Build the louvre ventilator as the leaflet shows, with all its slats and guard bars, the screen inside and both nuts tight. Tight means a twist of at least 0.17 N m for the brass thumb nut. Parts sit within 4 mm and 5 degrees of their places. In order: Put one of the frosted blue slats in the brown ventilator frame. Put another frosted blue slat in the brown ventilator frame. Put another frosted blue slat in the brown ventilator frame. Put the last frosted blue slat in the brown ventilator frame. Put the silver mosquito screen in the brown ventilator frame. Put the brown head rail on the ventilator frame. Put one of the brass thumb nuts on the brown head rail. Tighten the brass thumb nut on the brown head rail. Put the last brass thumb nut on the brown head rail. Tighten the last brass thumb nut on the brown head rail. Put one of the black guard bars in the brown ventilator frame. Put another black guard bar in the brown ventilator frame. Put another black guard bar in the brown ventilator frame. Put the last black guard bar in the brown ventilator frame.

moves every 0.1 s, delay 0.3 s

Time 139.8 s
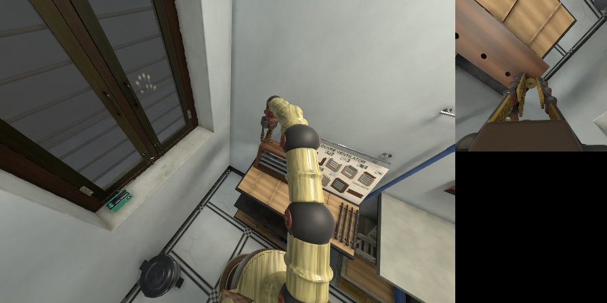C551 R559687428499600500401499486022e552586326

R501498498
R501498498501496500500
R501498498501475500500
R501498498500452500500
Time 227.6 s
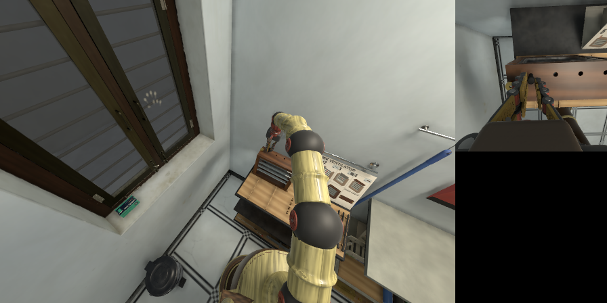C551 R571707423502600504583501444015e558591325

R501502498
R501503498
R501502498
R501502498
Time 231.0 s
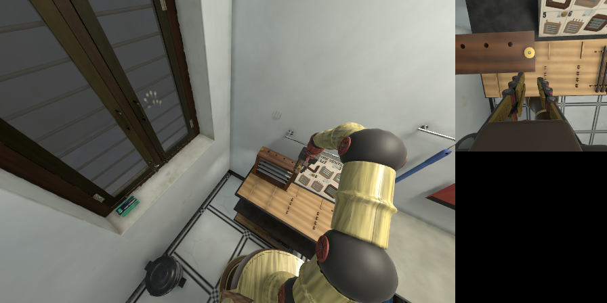C550 R610702373501600506583502444026e574565298

R536522445498500500500
R533528445498500499505
R531532446498500499500
R529535446
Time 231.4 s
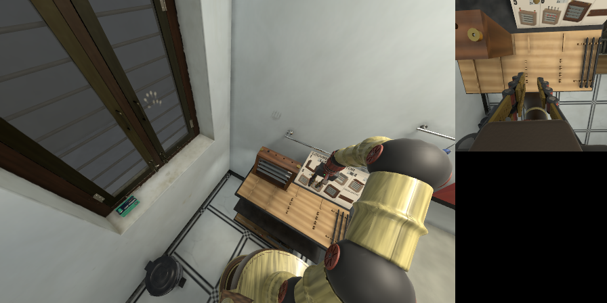C550 R627708351501600505583503444026e583562288

R528536446498500500500
R528536446
R528536447
R528536447499500499500
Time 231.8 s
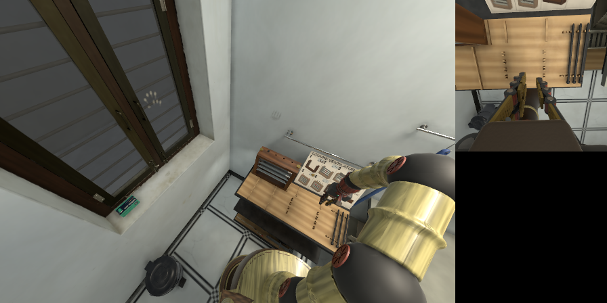C550 R639722328500600504583502444021e594567282

R527537447498500499500
R527538448498500499500
R526541452
R520548462499500499500
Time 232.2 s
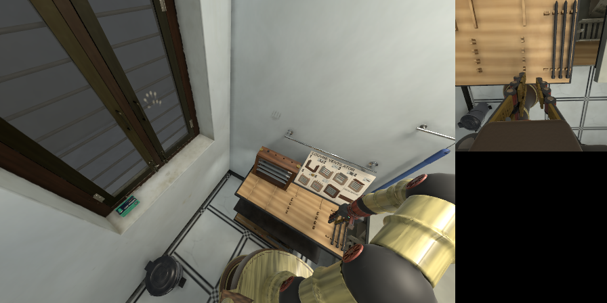C550 R651737306499600502583502444021e607576276

R512553475
R505546489499500499500
R501533497
R499516500
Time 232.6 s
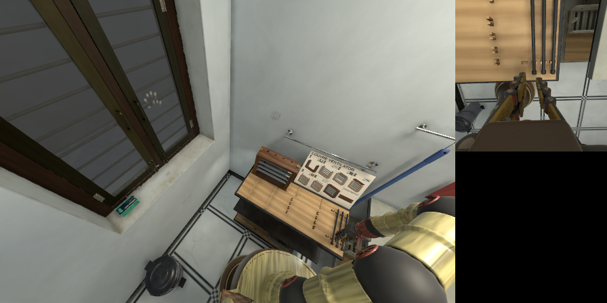C550 R661756289499600501583502444021e621589269

hold
hold
hold
hold
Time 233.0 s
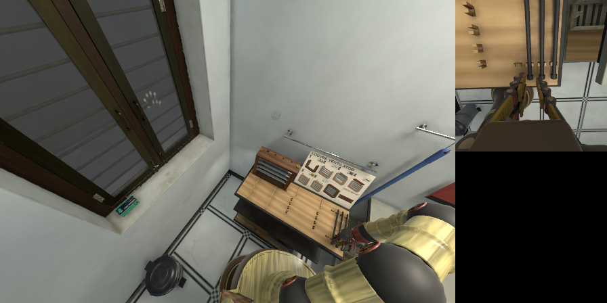C550 R661769287499600500583501444021e626602269

hold
R498499501
R497499502
hold
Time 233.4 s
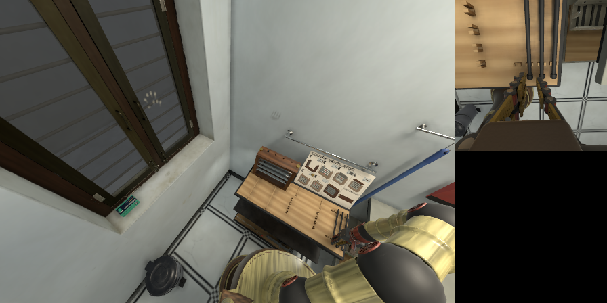C550 R662769287500600500583500444021e627602270

hold
hold
R499505499
R498512499
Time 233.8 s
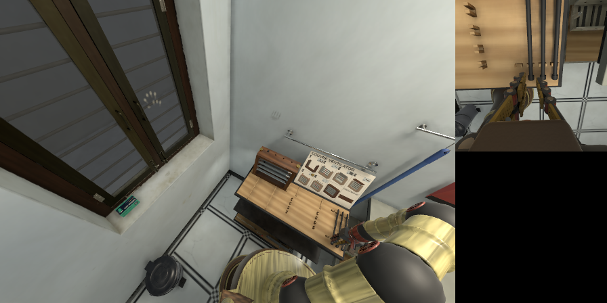C550 R661769288500600500583500444021e626602270

R497515499
R499511499
R498505499
hold
hold
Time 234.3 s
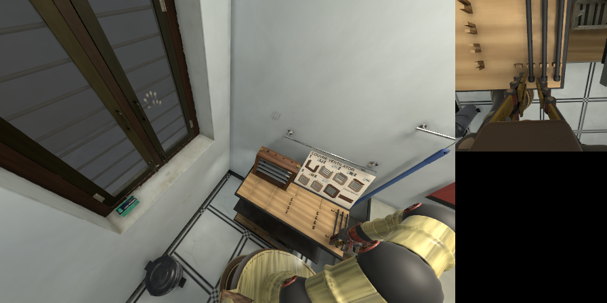C550 R661773288499600500583501444021e627606271

R499498499
hold
hold
R499499499
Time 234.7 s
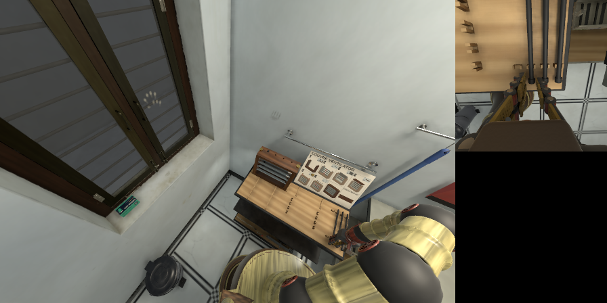C550 R660775287500600500583500444021e628608271

R499501499499501500500
R499502499
R499503500
R499503500
R499503500
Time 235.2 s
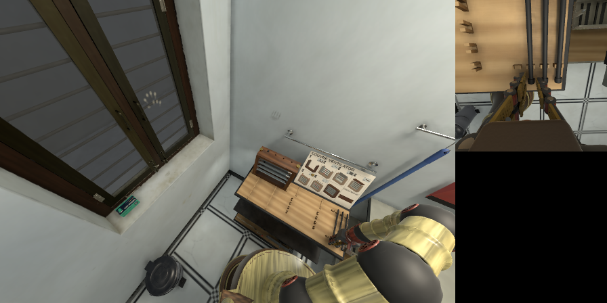C550 R661776287500600500582500443021e628608271

hold
R499500499
hold
hold
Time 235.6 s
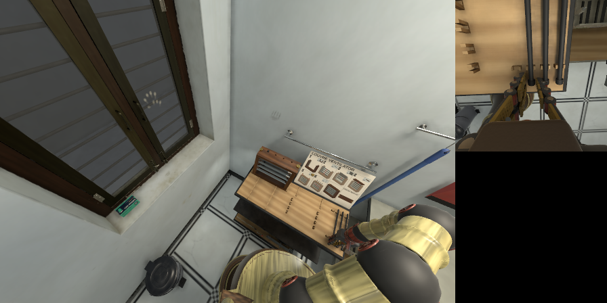C550 R661778287499600499582500443021e628610271

R499498499500500500491
hold
hold
hold
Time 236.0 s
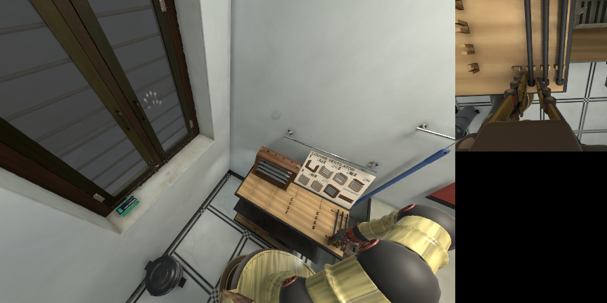C550 R661778287500600499582500443021e629610271

hold
hold
R499496500500500500495
R500483501
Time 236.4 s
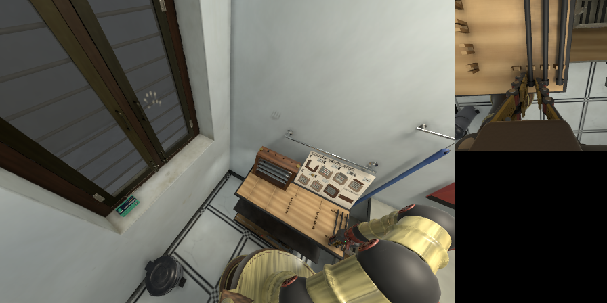C550 R661778287499600499582500443015e628610271

R501467503
R504455506501500499500
R505450509
R509450514
R512451517
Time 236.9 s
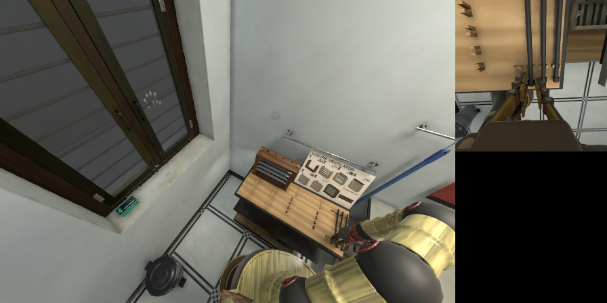C550 R661770288500600499582500443015e626605271

R514454520501500500500
R515455523
R517458526501500499500
R519460528501500499500
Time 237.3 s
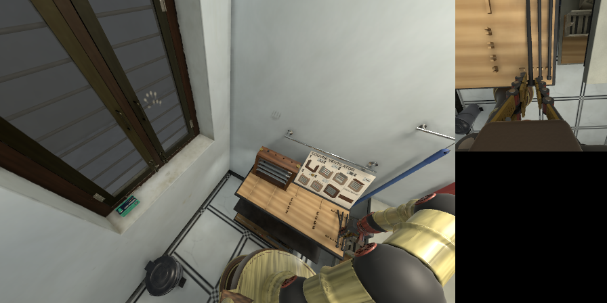C550 R666750295500600500582500443015e621590271

R520463530
R521465531502500499500
R520465531
R519463529
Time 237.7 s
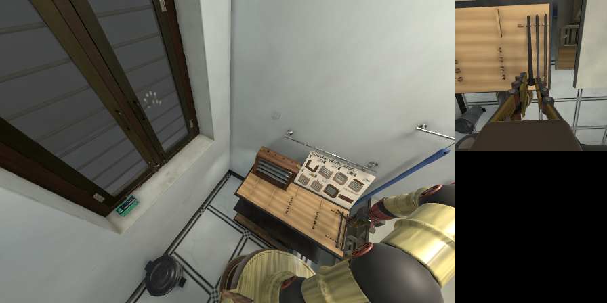C550 R674733306501600501582500443015e617581272

R517459527
R514456525501500500490
R504454525
R492452528
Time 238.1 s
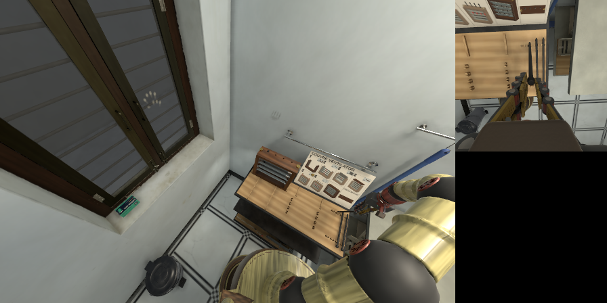C550 R682719319502600502582500443015e615578275

R478450531
R468449534499500500500
R462450534
R462450534
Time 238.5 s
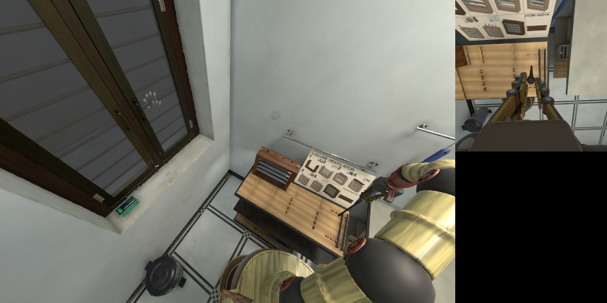C550 R682700330502600503582500443015e611573277

R463449534500500501500
R464450533
R463451534500500502500
R462451535
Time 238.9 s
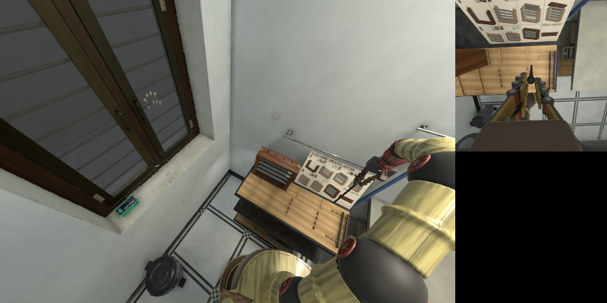C550 R669680345502600502582499443015e600563279

R459454536500500501500
R456458538
R453465539
R450471541500499501500
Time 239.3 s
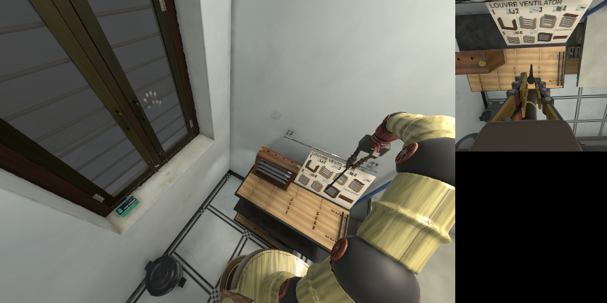C550 R654660360500600501582500443015e590556282

R448479541
R446485542
R445491541
R443495541
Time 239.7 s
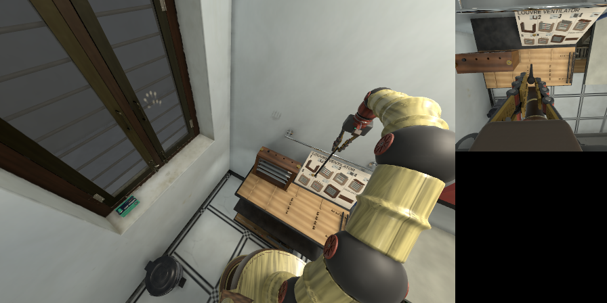C550 R635646377500600500583500444015e582554288

R443497541
R444499540
R449499537
R455498532
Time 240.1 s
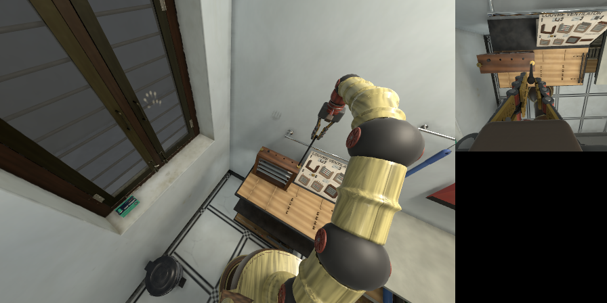C550 R612644395500600500583500444015e573557296

R469498522
R483498511
R494498503
R499498500
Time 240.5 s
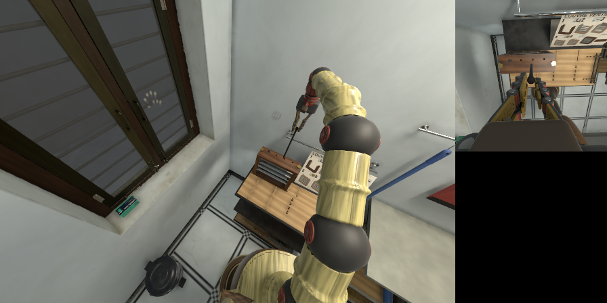C551 R592644410500600500583500444015e566563306

hold
R500498499
hold
hold
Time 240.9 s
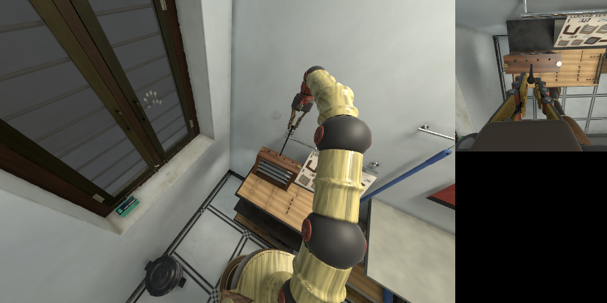C550 R589644412499600501583501444015e564565309

hold
hold
R502497496
R502497495
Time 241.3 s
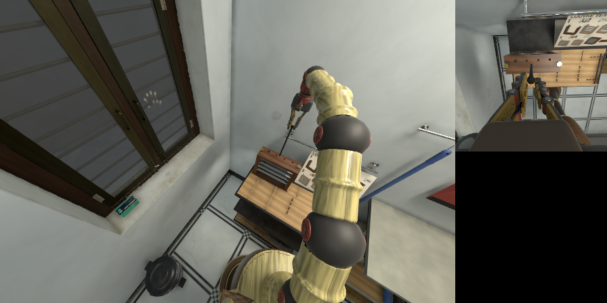C551 R588644413499600500583501444015e564565309

hold
R502498497
hold
R501498498
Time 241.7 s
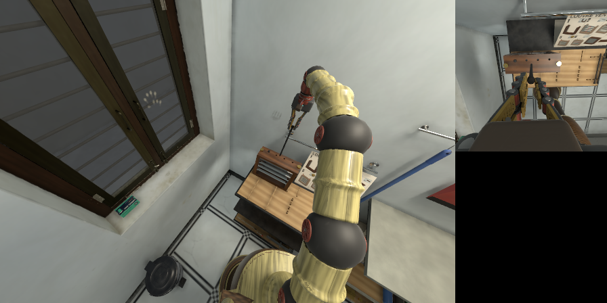C551 R589644412499600501583501444015e564565309

R500498498
R495502501502501499500
R490506504503501498500
R488507505504500498500
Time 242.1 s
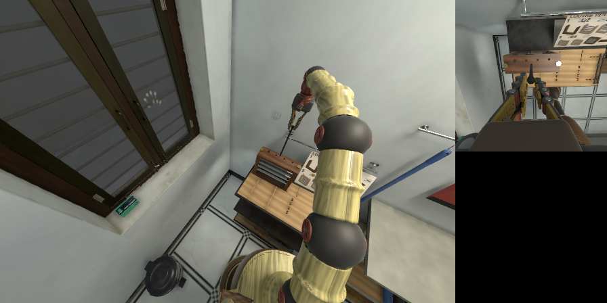C551 R589644412499600500583501444015e564565308

R490505505503500498500
R495503503502500499500
R498501501
R500499499501500500500
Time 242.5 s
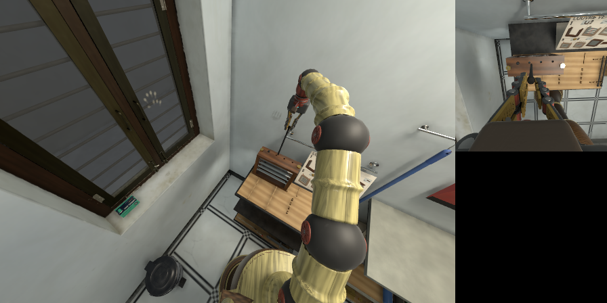C551 R585647414502600505583501444015e562564308

hold
R501497497
hold
hold
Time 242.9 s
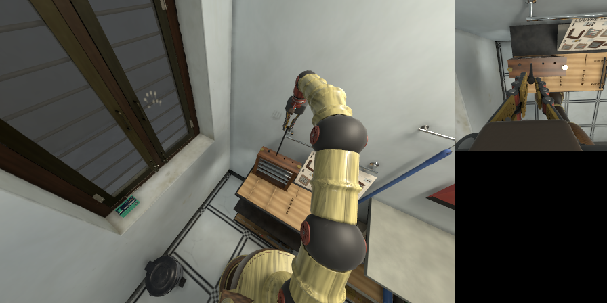C551 R584648415503600506583501444015e561564308

R501499498
R501500498
R501501498
R501501498501500500500
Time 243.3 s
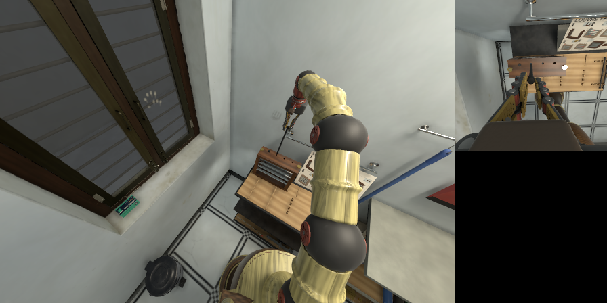C550 R584648415503600506583501444015e561564308

R501502498
R501502497
R501503497
R501503498
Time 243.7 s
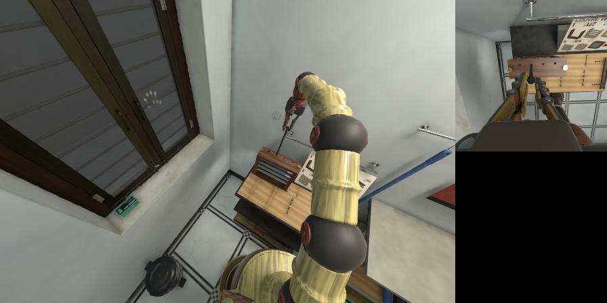C551 R584649415503600507583501444015e561564308

R501503499
R501503498
R501502498
hold
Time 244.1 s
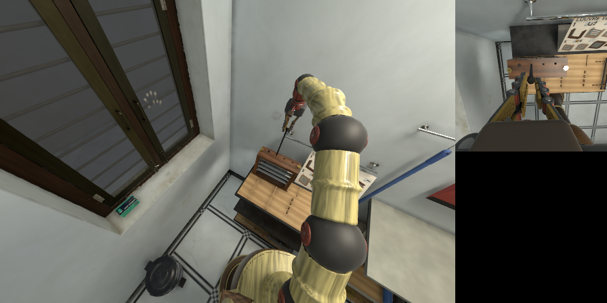C550 R584651415503600507583501444015e561564308

hold
R501510498
R500524498
R500537498
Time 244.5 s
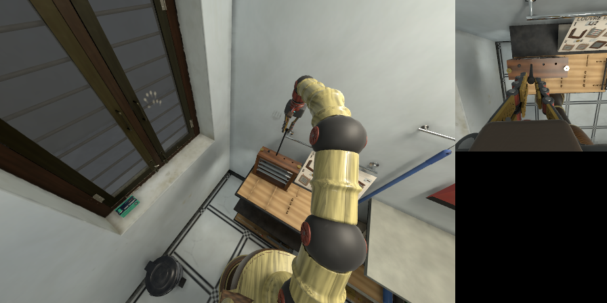C551 R584653415503600507583501444015e561564308

R501539498
R501542497
R501541498
R500541497
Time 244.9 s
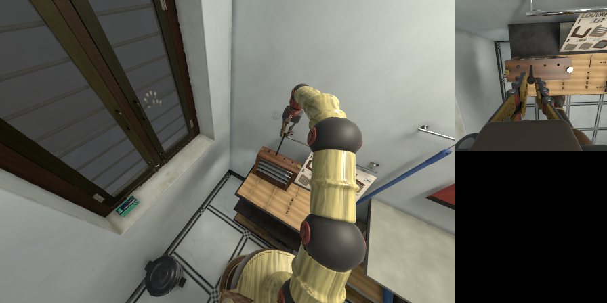C550 R584664416503600506583501444015e561567310

R500539497500499500500
R500528498
R501516498
R501506498
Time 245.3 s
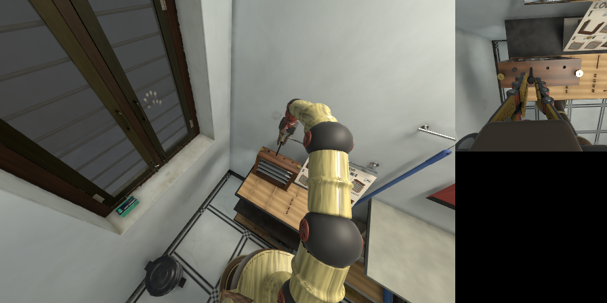C551 R584683415503600506583501444015e562573313

R501502498
hold
hold
hold
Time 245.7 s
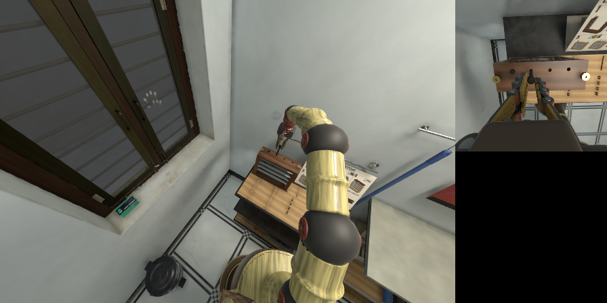C551 R584690415503600506583501444015e562577315

R501498498
R501499498
R501506498
R501513498
R501518498500501501500
R501518499
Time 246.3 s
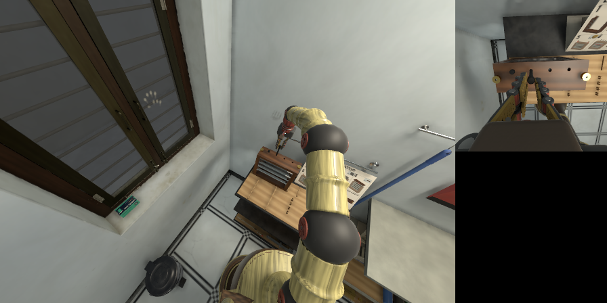C551 R584691415503600506583501444015e562577316

R501519498
R501518498
R500515498
R500512498
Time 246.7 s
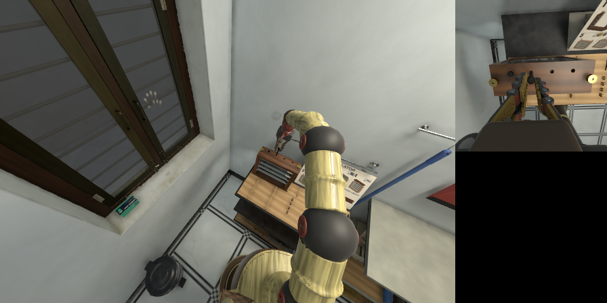C551 R584698415502600506582502443015e563581318

R501507498
R501502498
R501499498
hold
